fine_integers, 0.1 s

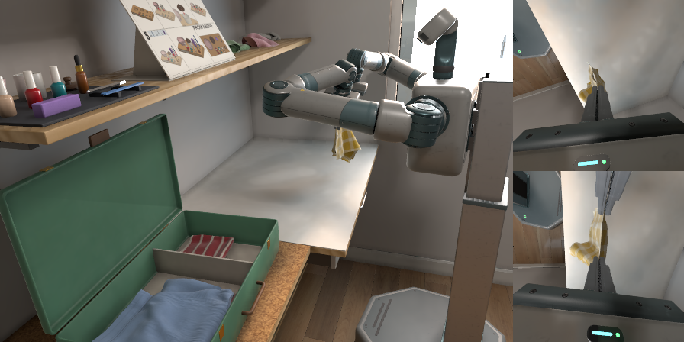R 459 -218 274, 20 2 -98, 98 10 20, 2. L 443 -104 273, 22 -35 -91, 98 10 20, 2. Base. Camera -114 1412 738, 50 -78 -38, -85 -52 -7
45910,-21798,27358,20115,22276,2249,186,44331,-10375,27253,18589,19908,-1519,199,0,0,0

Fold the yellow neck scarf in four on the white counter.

44946,-23301,26601,19894,22832,1794,161,43212,-11898,26571,18394,20388,-1815,0,1,3,-5
